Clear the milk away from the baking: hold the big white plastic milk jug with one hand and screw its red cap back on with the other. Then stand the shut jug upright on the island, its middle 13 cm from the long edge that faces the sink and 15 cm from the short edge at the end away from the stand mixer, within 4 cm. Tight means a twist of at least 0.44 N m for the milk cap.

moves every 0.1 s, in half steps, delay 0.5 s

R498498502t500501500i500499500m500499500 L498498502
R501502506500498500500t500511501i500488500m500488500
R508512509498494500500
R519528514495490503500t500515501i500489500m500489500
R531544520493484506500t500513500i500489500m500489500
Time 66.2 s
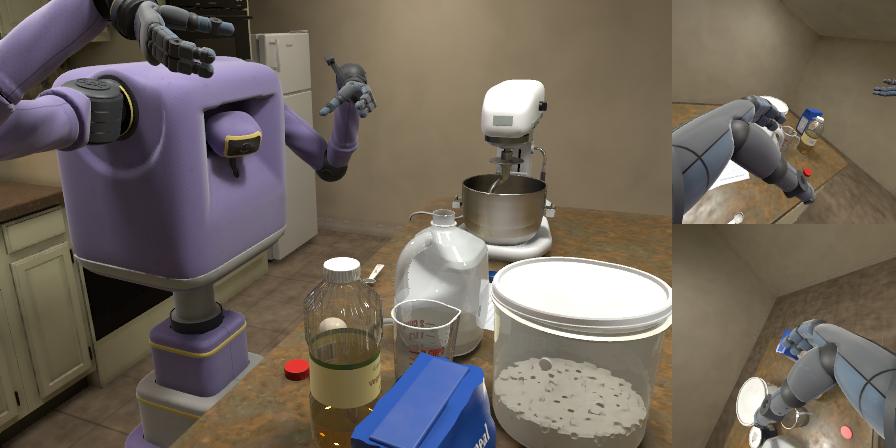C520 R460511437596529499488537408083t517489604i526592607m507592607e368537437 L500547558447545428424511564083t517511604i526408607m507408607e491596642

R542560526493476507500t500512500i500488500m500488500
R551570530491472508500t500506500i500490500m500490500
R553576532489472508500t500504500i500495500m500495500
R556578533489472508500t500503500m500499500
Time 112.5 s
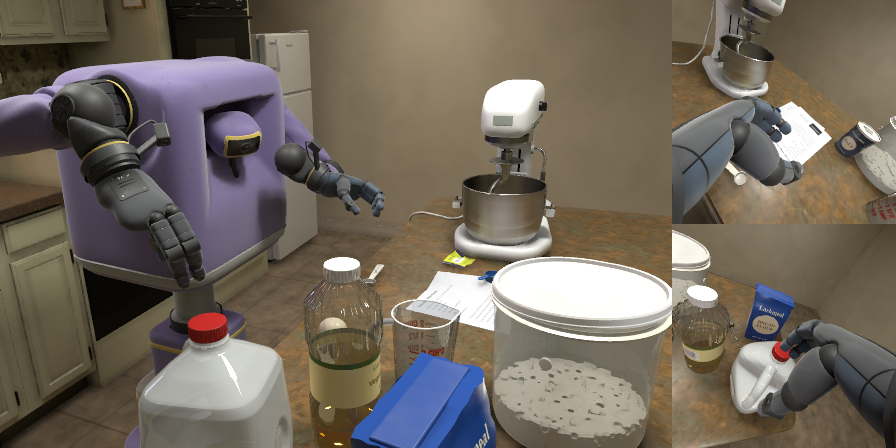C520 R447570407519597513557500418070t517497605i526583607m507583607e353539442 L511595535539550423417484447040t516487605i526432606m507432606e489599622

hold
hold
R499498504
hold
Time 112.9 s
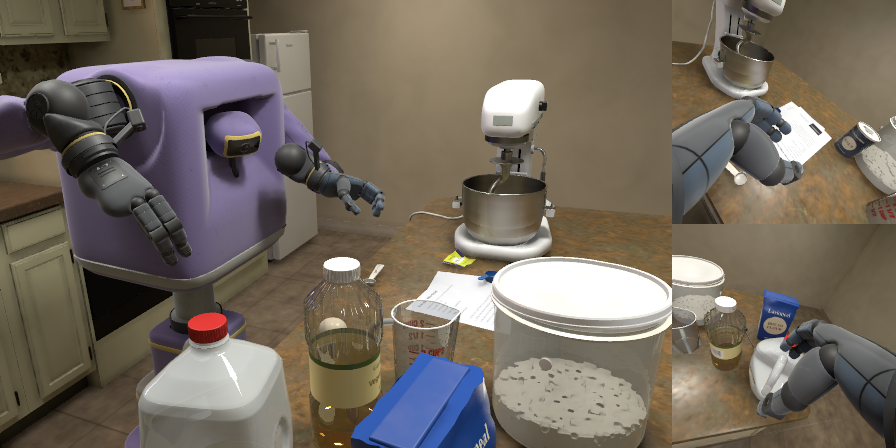C520 R442568416528594519557500418070t517497605i526583607m507583607e344543447 L511595535539550423417484447040t516487605i526432606m507432606e489599622

hold
hold
hold
hold
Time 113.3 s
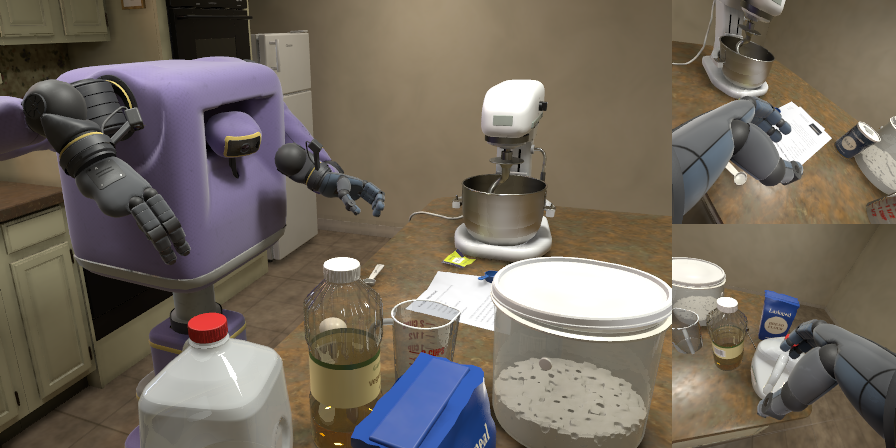C520 R441568417528594520557500418070t517497605i526583607m507583607e344543447 L511595535539550423417484447040t516487605i526432606m507432606e489599622

hold
hold
hold
hold
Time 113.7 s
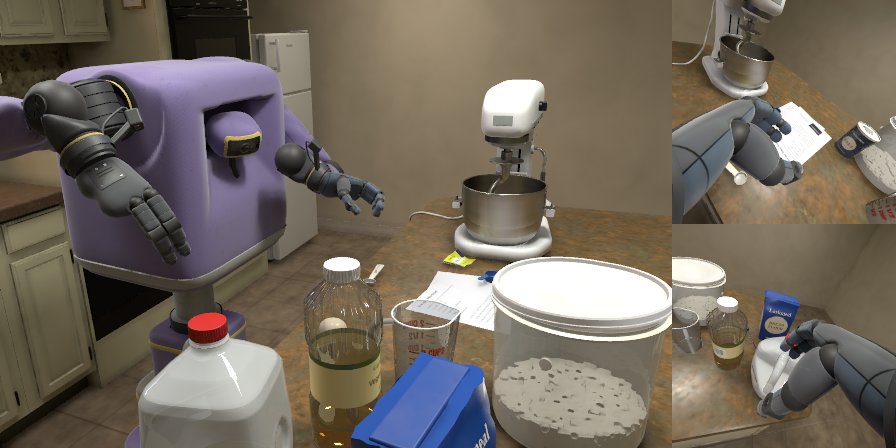C520 R441568417528594520557500418070t517497605i526583607m507583607e344543447 L511595535539550423417484447040t516487605i526432606m507432606e489600622

done
